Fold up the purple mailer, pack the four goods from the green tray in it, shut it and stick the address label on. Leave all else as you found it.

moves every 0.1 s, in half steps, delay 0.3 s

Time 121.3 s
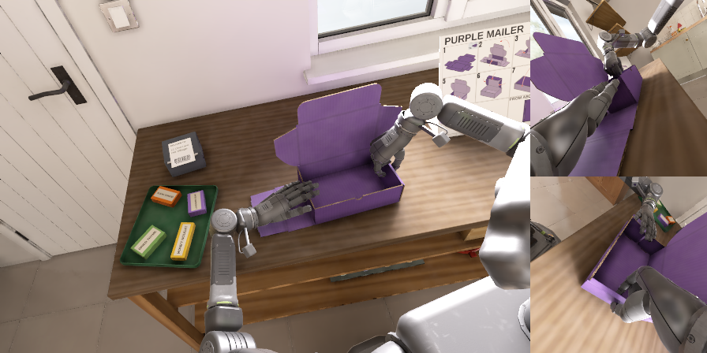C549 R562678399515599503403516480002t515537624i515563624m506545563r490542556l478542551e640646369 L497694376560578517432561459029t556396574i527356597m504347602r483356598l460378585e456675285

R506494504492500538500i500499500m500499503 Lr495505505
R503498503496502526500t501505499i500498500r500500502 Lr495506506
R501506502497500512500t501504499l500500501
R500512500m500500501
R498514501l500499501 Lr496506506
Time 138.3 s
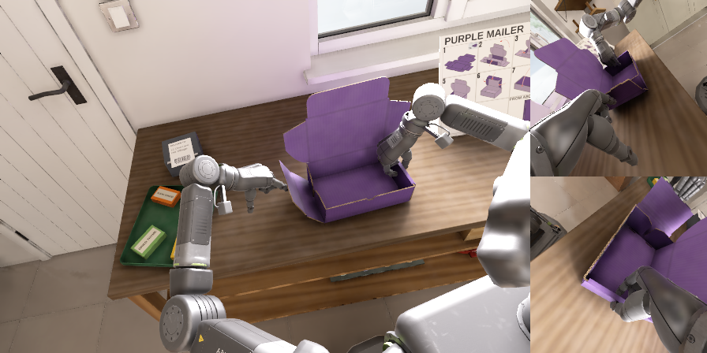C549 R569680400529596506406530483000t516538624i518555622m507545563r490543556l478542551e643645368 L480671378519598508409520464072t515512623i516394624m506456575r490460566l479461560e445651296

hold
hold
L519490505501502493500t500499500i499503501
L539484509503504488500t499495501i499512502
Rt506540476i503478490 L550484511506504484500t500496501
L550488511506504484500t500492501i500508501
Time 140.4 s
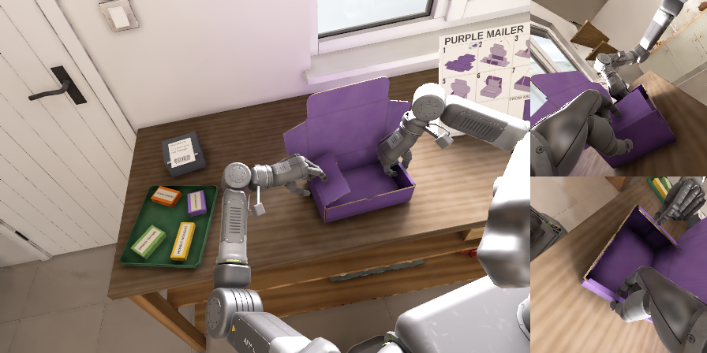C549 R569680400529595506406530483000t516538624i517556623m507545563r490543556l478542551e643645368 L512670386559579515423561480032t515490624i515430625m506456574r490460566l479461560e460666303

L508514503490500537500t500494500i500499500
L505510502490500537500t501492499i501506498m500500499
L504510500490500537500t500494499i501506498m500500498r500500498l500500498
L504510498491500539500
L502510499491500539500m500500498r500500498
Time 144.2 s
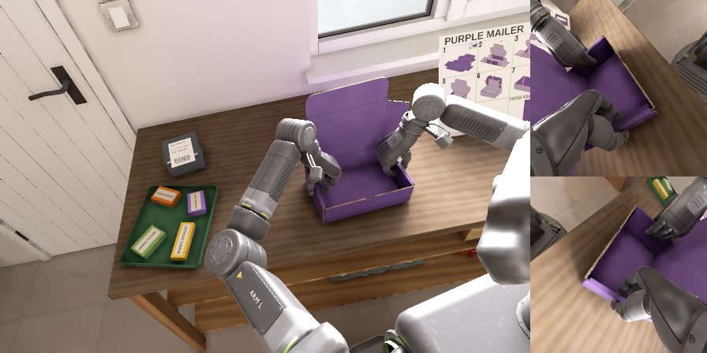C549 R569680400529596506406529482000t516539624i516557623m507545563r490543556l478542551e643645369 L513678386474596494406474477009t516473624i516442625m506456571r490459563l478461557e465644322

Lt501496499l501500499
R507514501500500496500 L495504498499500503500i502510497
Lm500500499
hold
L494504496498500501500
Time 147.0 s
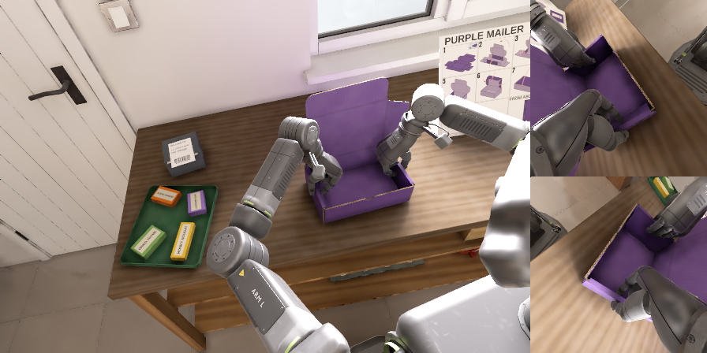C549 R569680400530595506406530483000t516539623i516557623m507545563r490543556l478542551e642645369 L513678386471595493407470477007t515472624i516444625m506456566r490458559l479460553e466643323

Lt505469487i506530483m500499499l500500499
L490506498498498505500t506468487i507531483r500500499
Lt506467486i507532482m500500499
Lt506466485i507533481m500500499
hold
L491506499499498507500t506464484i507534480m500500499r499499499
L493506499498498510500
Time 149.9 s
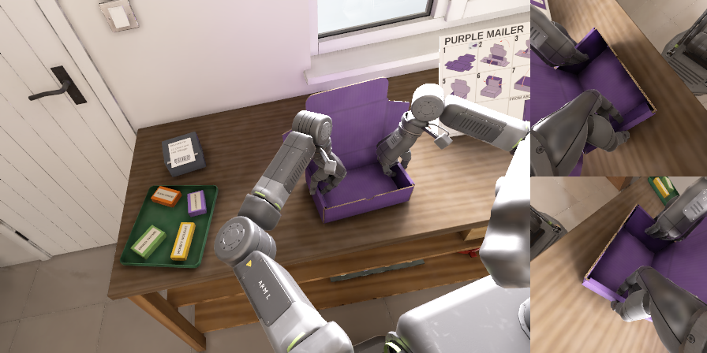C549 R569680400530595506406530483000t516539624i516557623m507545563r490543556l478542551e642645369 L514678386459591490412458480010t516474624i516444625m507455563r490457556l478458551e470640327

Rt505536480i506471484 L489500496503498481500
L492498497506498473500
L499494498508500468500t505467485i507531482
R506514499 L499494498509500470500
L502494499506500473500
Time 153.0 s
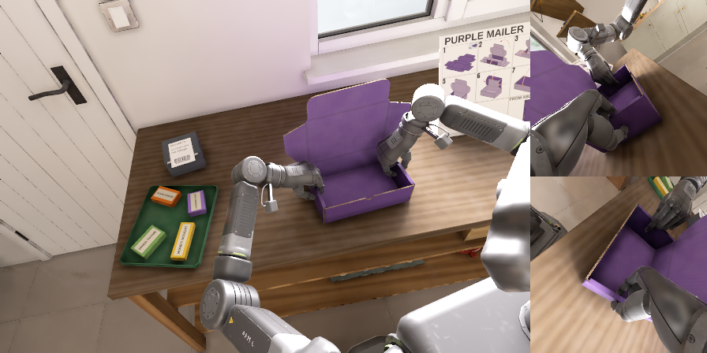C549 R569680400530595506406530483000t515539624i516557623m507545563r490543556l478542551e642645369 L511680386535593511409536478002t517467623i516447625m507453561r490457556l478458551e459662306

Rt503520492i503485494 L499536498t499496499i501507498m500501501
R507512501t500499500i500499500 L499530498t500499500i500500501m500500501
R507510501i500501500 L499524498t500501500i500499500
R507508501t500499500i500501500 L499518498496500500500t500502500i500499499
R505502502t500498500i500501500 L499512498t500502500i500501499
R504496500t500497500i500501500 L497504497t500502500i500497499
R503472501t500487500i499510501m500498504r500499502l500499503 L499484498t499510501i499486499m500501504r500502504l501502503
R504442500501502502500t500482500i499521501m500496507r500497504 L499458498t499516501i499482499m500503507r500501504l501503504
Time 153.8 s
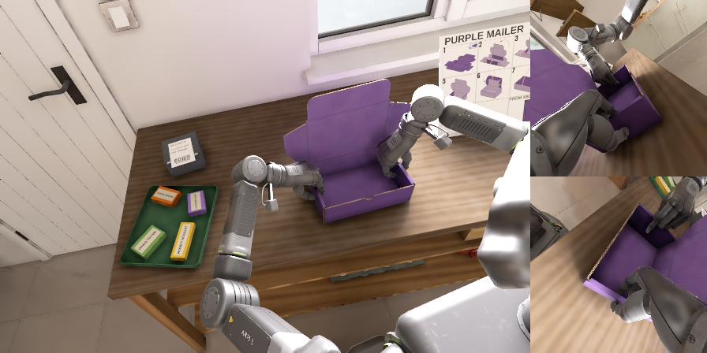C549 R569681399531595506407532483001t515537624i516560623m507545562r490543556l478542551e642645369 L511680386535593510409536478006t517469623i516444627m507453561r490457556l478458551e459662306

R513408494502508506500t500481501i499525501m500499507r500498506l501498506 L500422496499498503500t498520501i499480499m500503510r500502507l500501504
R526396484502516510500i500514501m499500507r500499504l501499504 L497406488497492508500t499517501i500483500m500501505l501502503
R552418475504532520500t500493500i500502500m499501505r500500503l500500503 L492418477493478518500t499510500m500501505r500500504l501502503
R577452467506546528500i500495500r500500502l500500502 L487442469486466528500t500503500r500500502l501501503
R593476462505554533500r500500502 L484466463484460533500t500498500r500500502e459454481
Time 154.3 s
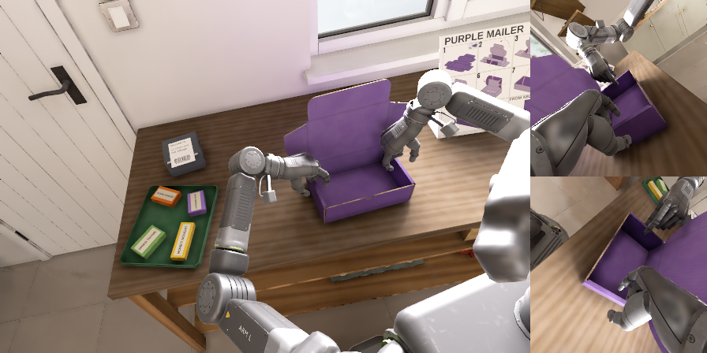C549 R571669399530595506406530487030t515518624i515583625m507543569r490540561l478540555e643641370 L511670386533594509409534477032t516486624i515424625m507456570r490459561l478460555e458659307

R594482460506556534500m500501501r500500502 L484478463484460533500m500500501r500500502
R594484460506556534500r500500502l501500501 L485488470486464528500l500500501
R589484459507554532500r500500502 L488490477490472522500r500500501l500500501
R576484465506546528500 L493494488494484511500
R558486473505536522500l500499501
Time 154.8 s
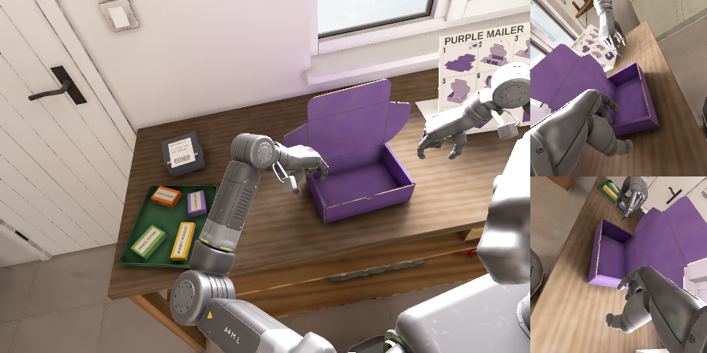C549 R590658391507600503404505527033t515514624i515580625m506543574r490540564l478540558e670637354 L507659378508600504415508448039t515491624i515416625m507457574r490459565l479461558e449648305

R532492484504520514500
L497500499500500500500
hold
hold
R500498500
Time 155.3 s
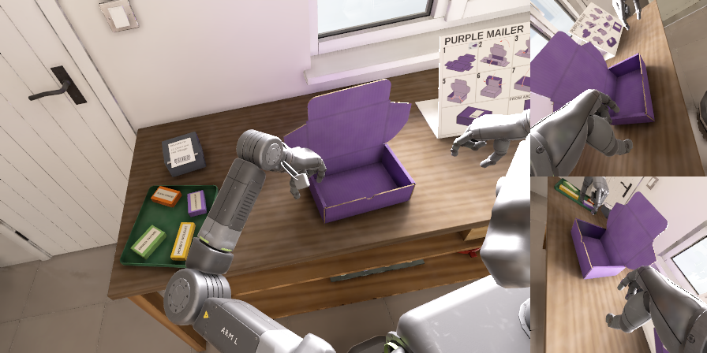C549 R604656385489599508417486554034t515514624i515580625m506544574r490540566l479539560e692615324 L505658376500600500420500440039t515490625i515416625m507456574r490459566l478461559e447644305

hold
hold
R500496496 L498500496
R502494495 L498500494
hold
R498496496 L498498496
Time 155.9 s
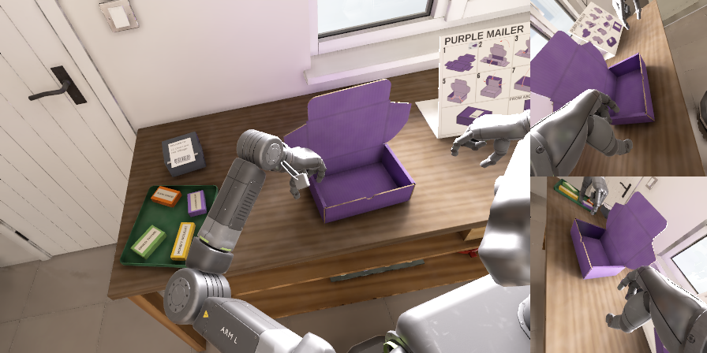C549 R604656385489599508417487554034t515514624i515580625m506544574r490540566l479539560e692615323 L505658376500600500420500440039t515490625i515416625m507456574r490459566l478461559e447644305

hold
hold
L466498497504492498500t500502500i500497500
L428498494506482498500t500508500i500492500
L387500490509472496500t500509500i500491500
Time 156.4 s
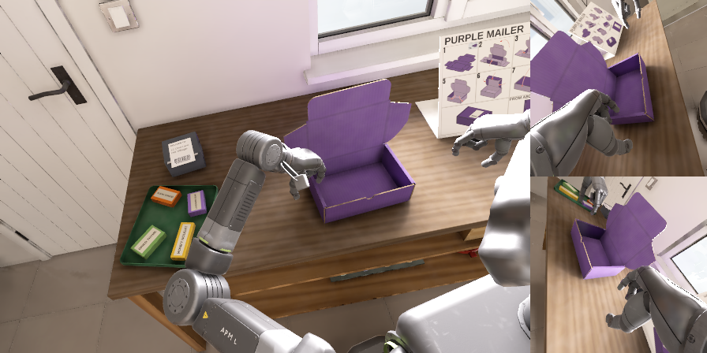C549 R604655385489599508417487554034t515514624i515580625m506544574r490540566l479539560e693614323 L505658375500600500420500440039t515490625i515416625m507456574r490459566l478461559e447644304

L366502488512466493500
L352506490513464494500
L349508489513462494500
L352512490513462494500
L351516488513462494500e474490415
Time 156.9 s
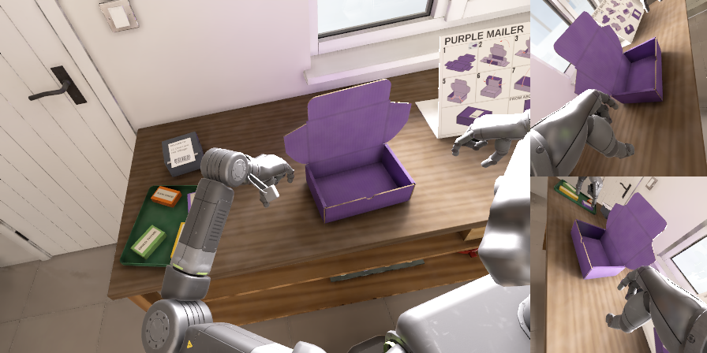C549 R604655385489599508417486554034t515514624i515580625m506544574r490540566l479539560e693614323 L482659374503600507434507425052t515499625i515407625m507456574r490459566l478461559e440645291

L352518490513462494500
L350518491513462494500
L352520490515462494500
L352520490513462494500
L354520491513460494500
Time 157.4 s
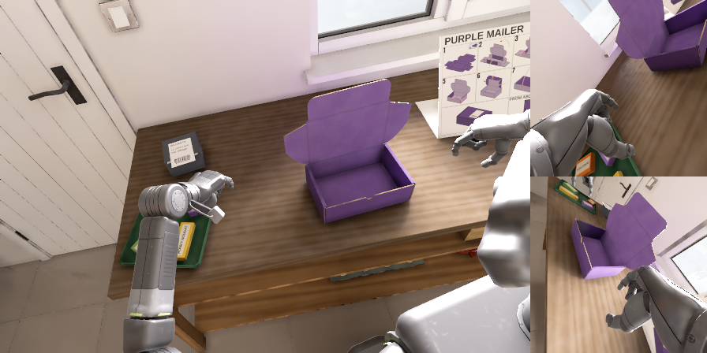C549 R604655385489599508417487554034t515514624i515580625m506544574r490540566l479539560e693614323 L446663372504598519461519410053t515500625i515407625m507456574r490459566l478461559e433644271

L358520489511456495500
L377516488502446499500
L399506487490434502500
L429498487478426505500
L455494487473424507500
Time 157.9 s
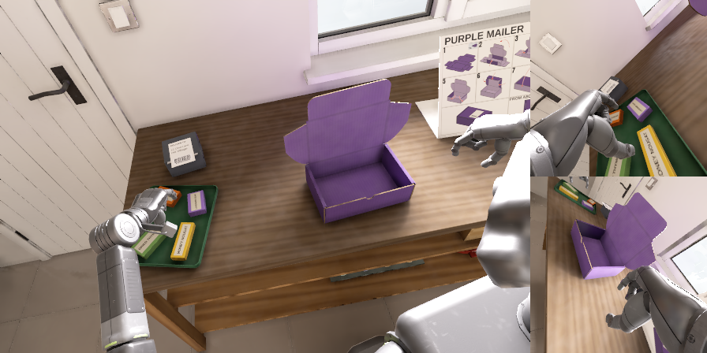C549 R604655385489599508417487554034t515514624i515580625m506544574r490540566l479539560e693614323 L410668370501596530495530405053t515500625i515407625m507456574r490459566l478461559e432644262

L476490489471426508500
L483490490468424507500
L485494491467424505500
L488504492468428507500
L491526493476446506500e519498568
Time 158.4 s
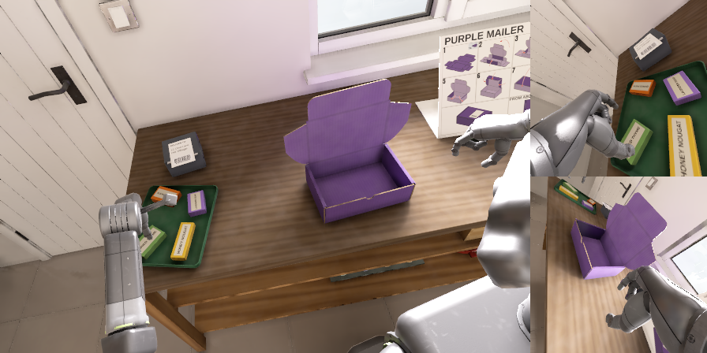C549 R604655385489599508417487554034t515514624i515580625m506544574r490540566l479539560e693614323 L394668366486599505551512415053t515500625i515407625m507456574r490459566l478461559e432641266

L496542495485468504500
L498534496493486503500
hold
hold
L504496498500500500500
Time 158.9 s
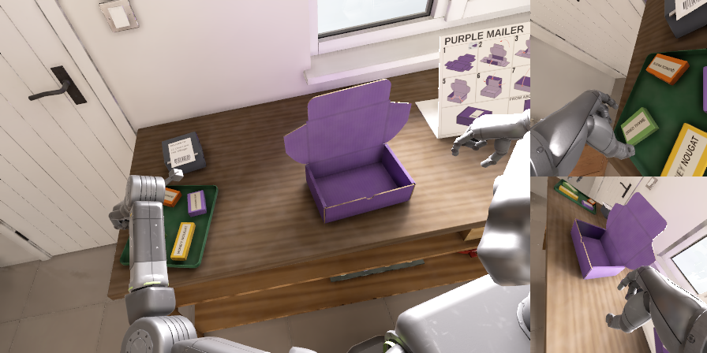C549 R604655385489599508417487554034t515514624i515580625m506544574r490540566l479539560e693614323 L391674363486597479583500445053t515500625i515407625m507456574r490459566l478461559e435641283

hold
L504508498t500496500i500506500
R501498497 L504528500
L504544500t500496500
L504548500500498500500t500496500i500505500
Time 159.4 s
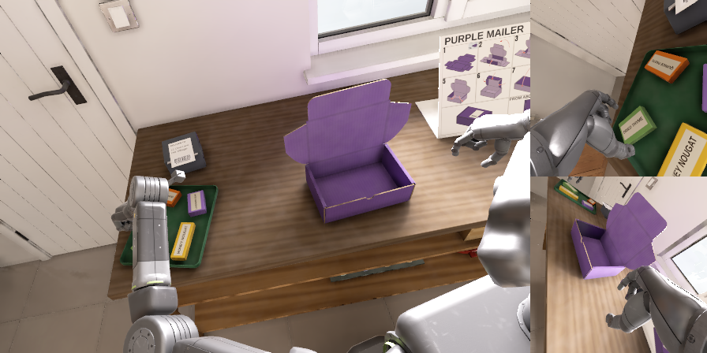C549 R604655385489599508417487554034t515514624i515580625m506544574r490540566l479539560e693614323 L392675363486597478584500445053t515499625i515407625m507456574r490459566l478461559e436642284

L502538499t500496500i500506500
L502526499t500496500
L501514497t500496500i500505500
Lt500496500i500505500
Li500505500
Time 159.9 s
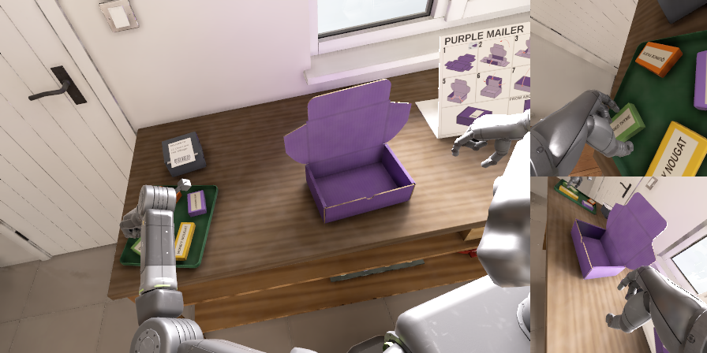C549 R604655385489599508417487554034t515514624i515580625m506544574r490540566l479539560e693614323 L392685363486597478584500446042t515493625i515417625m507456574r490459566l478461559e437645284

Lt500496500i500505500
Lt500499500i500501500
Lt500494500i500506500m500500499r500500499
Lt501489499i501511498m500500497r500500497l501499498
Lt501485499i501514498l501499497
Lm500500497r500500497
Lt501484498i501515498m500500497r500500497l501499498
Lm500500497l501499498
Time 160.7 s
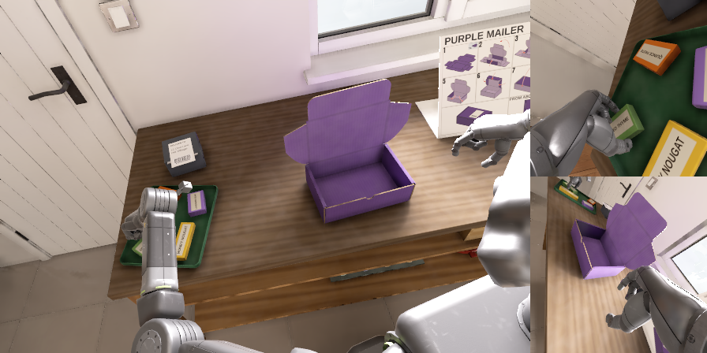C549 R604655385489599508417487554034t515514624i515580625m506544574r490540566l479539560e693614323 L393686363486597478584500446034t515489625i515423625m507456573r490459565l478461559e437646283

L502496499m500500497r500500497l500500498
L503496501
Lm500500497r500499497l500500498
hold
hold
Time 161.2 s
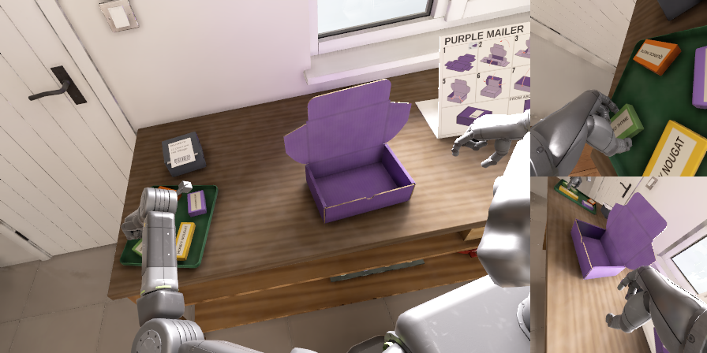C549 R604655385489599508417487554034t515514624i515580625m506544574r490540566l479539560e693614323 L393686363486597478584500446033t515487624i515423626m507456567r490459560l479460554e437646283

L499464498t500485498m500499498r500499498l500499498
L502426499500502500500
L513386501500506500500
L534374503500514500500e488456503
L575396513500532500500i502516497m500500499r500499499e489468494
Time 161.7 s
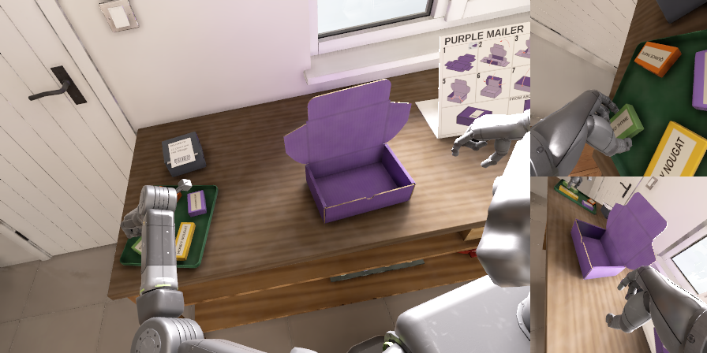C549 R604655385489599508417487554034t515514624i515580625m506544574r490540566l479539560e693614323 L393683364486597478584500446033t515487624i515423626m507456564r490458557l478459552e437646284

L615436520499550498500e492488486
L644474527499562498500e497506488
L649488527500564500500e501512493
L653496528500566500500e505514502
L653498528499568498500e508514514
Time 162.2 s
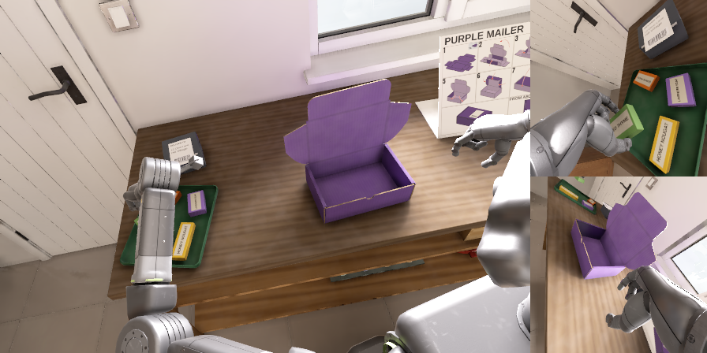C549 R604655385489599508417487554034t515514624i515580625m506544574r490540566l479539560e693614323 L409660367481597482568500427033t515488624i515424625m507455563r490457556l478459551e435638283

L652498528499566498500e512514523
L654498529499566498500e517514534
L652496528501566497500
L652496528501568497500
L649496527501566497500
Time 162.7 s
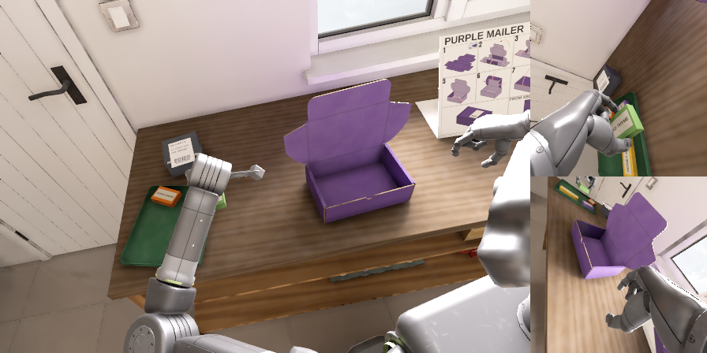C549 R604655385489599508417487554034t515514624i515580625m506544574r490540566l479539560e693614323 L446659375474596495519500402033t515488624i515424625m507455563r490457556l478459551e436641285

L651496526500566500500
L649498527500566500500
L647500528500566500500
L645500529501566497500
L646500526501566497500
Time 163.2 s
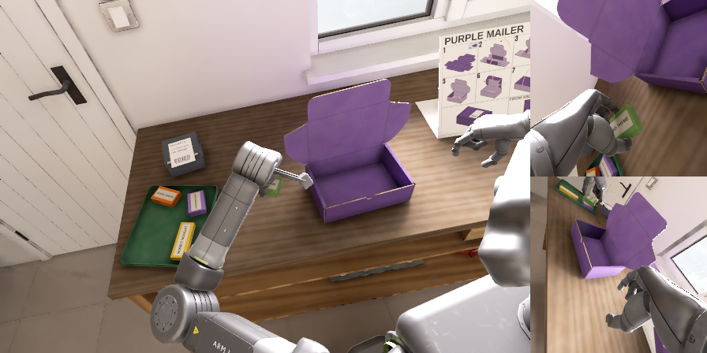C549 R604655385489599508417487554034t515514624i515580625m506544574r490540566l479539560e693614323 L483659383475596509463500407033t515488624i515424625m507455563r490457556l478459551e443644297

L646502526499564498500
L644502527500564500500
L644506527502564499500
L637520524502562499500
L606560518502548499500
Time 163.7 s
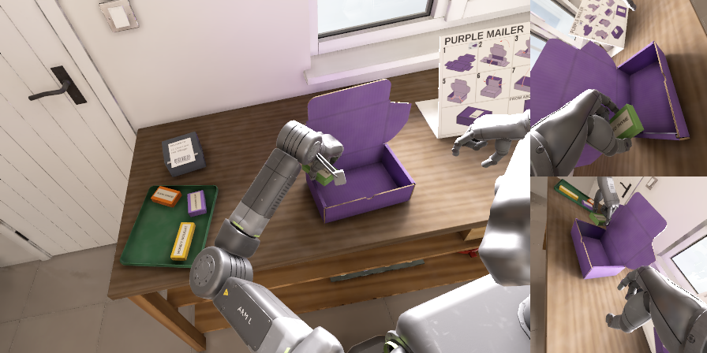C549 R604655385489599508417487554034t515514624i515580625m506544574r490540566l479539560e693614323 L520659391484597520420499441033t515488624i515424625m507455563r490457556l478459551e458646315

L566600513502532499500e547540508
L530612504501516497500e522550490
L506594499
L498562496
L497536499
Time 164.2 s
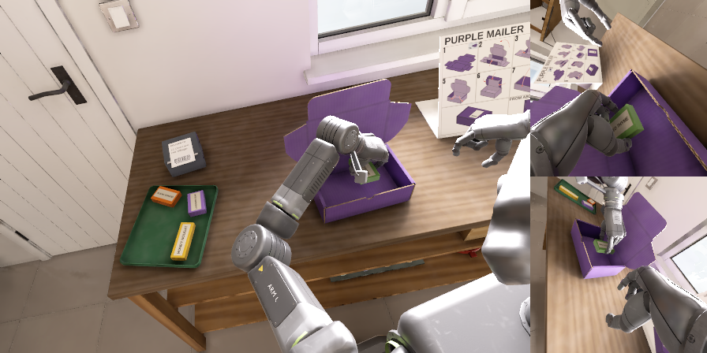C549 R604655385489599508417487554034t515514624i515580625m506544574r490540566l479539560e693614323 L546674396494597525402500478033t515488624i515424625m507455563r490457556l478459551e476649327

L499516498
L499510498
hold
hold
hold
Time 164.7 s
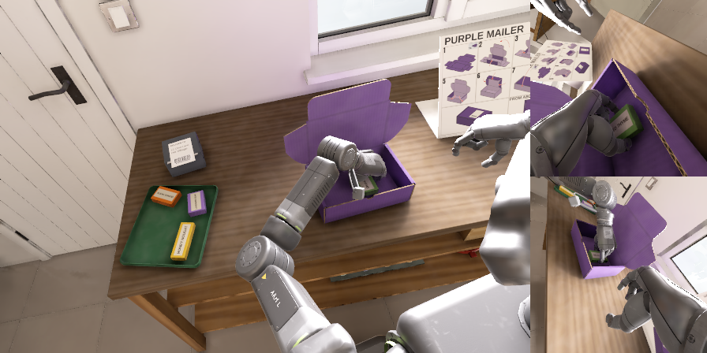C549 R604655385489599508417487554034t515514624i515580625m506544574r490540566l479539560e693614323 L547686396495597525402501479033t515488624i515424625m507455563r490457556l478459551e477656324

hold
hold
L497498497
hold
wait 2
L499496498t501489499i501511498
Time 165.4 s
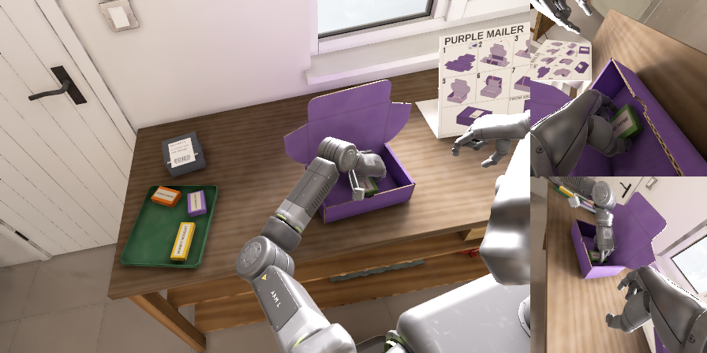C549 R604655385489599508417487554034t515514624i515580625m506544574r490540566l479539560e693614323 L547686396495597525402501479033t515488624i515424625m507455563r490457556l478459551e477656324

L499494498t500496500i500504500
L499492498t500501500i500499500
L499486498t500501500i500499500
L498460496t500502500i500498500
L497428497t500502500i500498500
L478398494501500502500t500505500i500493500m500500502r500501501l500501501
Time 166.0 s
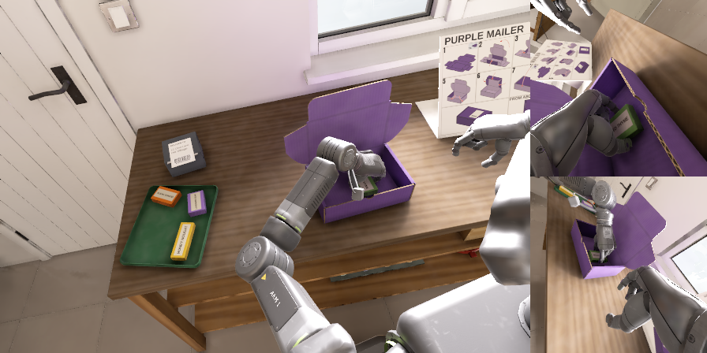C549 R604655385489599508417487554034t515514624i515580625m506544574r490540566l479539560e693614323 L547686396495597525402501479035t515489624i515423626m507455563r490457556l478459551e477656324

L454386489503500501500t500509500i500488500m500501506r500501502l501502503
L411410482507500501500t500507500r500502506l501502505
L376446475509500501500m500500506r500501504
L355474471510500502500m500500506r500503504
L352486470510500502500r500502503l500500502
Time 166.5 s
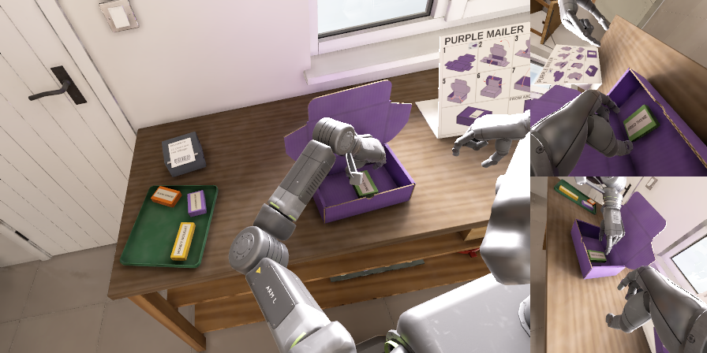C549 R604655385489599508417487554034t515514624i515580625m506544574r490540566l479539560e693614323 L543668396494596526402500479044t514494624i515415626m507456565r490458557l478460552e474648326

L352490470510500502500t500499500r500501503
L353490472510500502500m500500502l500500502e427492422
L352492475508502503500r500500502
L350494480508500503500r500500502l500500502
L349502489510500502500r500499501
